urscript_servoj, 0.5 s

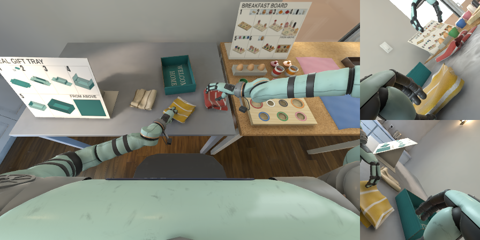R joints 81 71 -112 109 67 16 4, 458 -160 922, 20 36 -91, 46 79 41, 47, tips 13 9 105, 18 69 106, 3 69 106. L joints 19 35 -62 113 -17 -51 82, 396 33 823, 45 -24 -86, -76 41 -50, 26, tips 13 -20 104, 18 -59 105, 3 -59 105. Torso joints 296. Base. Head 0 60. Camera 95 -1 1403, 43 0 -90, 0 -100 0
servoj([1.4095, 1.2360, -1.9489, 1.9055, 1.1701, 0.2710, 0.0768]) # right
rq_move(105) # right
set_thumb([0.013, 0.009, 0.105]) # right
set_index([0.018, 0.069, 0.106]) # right
set_middle([0.003, 0.069, 0.106]) # right
servoj([0.3325, 0.6055, -1.0781, 1.9677, -0.3018, -0.8940, 1.4295]) # left
rq_move(172) # left
set_thumb([0.013, -0.020, 0.104]) # left
set_index([0.018, -0.059, 0.105]) # left
set_middle([0.003, -0.059, 0.105]) # left
set_torso([0.296])
set_base([0.000, 0.000, 0.0000])
set_head([0.0004, 1.0519])

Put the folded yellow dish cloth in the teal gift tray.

servoj([0.3270, 0.6033, -1.0788, 1.9615, -0.3137, -0.8875, 1.4327]) # left
rq_move(207) # left
set_thumb([0.013, -0.027, 0.105]) # left
set_index([0.018, -0.053, 0.106]) # left
set_middle([0.003, -0.054, 0.106]) # left
set_base([0.000, 0.000, -0.0001])
